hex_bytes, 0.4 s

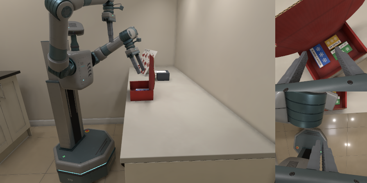R -178 36 1124, 2 100 -1, -18 0 -98, 6. L 20 244 1116, 40 91 -13, -37 3 -93, 77. Base. Camera 1274, -1 34 94, 100 2 0

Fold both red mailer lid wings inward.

B209D19637E97C8361DBC7AA58B56E62E78AC97745800800800
